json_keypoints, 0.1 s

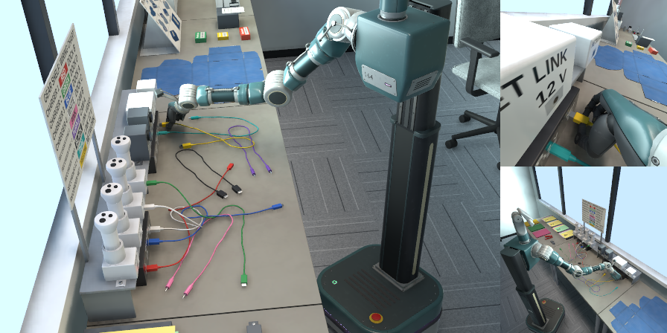R 439 -729 19, 37 -19 -91, -45 -89 0, 4, tips 18 33 107, 18 59 109, 7 45 63, -10 43 56, -22 42 51. Base. Camera 1246 1087 1168, -44 -69 -57, -82 57 -5
{"arm": {"points": [394.8, -706.1, 127.6, 444.9, -718.0, 18.5, 433.9, -739.7, 18.5], "thumb": [18.3, 32.9, 106.7], "index": [18.1, 59.2, 108.6], "middle": [6.6, 45.1, 62.7], "ring": [-10.1, 43.2, 55.8], "little": [-21.8, 41.7, 50.8]}, "base": [0.0, 0.0, 0.000]}

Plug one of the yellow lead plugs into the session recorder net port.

{"arm": {"points": [401.5, -709.0, 129.3, 451.0, -722.8, 20.4, 442.0, -740.6, 20.4], "thumb": [19.5, 49.9, 96.8], "index": [22.0, 41.2, 96.6], "ring": [-10.2, 43.5, 55.6], "little": [-21.4, 41.4, 51.3]}}
